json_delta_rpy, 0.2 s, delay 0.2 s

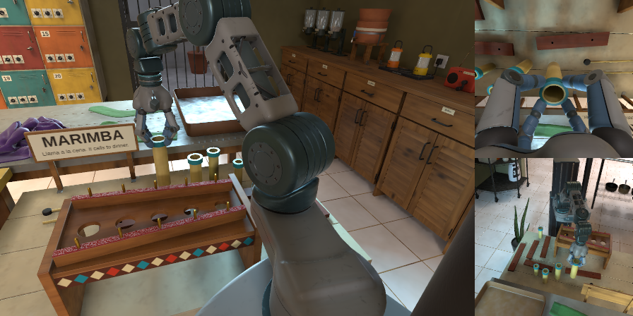R 671 -59 947, 0 0 -100, 91 40 0, 46, tips 0 -32 156, 32 0 157, 0 32 157, -32 0 157. Base. Camera -37 239 1302, 66 -57 -49, -64 -77 2

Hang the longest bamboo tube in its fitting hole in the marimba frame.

{"arm": {"position": {"x": -11.0, "y": 14.3, "z": 43.9}, "rotation": {"roll": 0.2, "pitch": -0.4, "yaw": 2.2}, "grip": 0.19}}
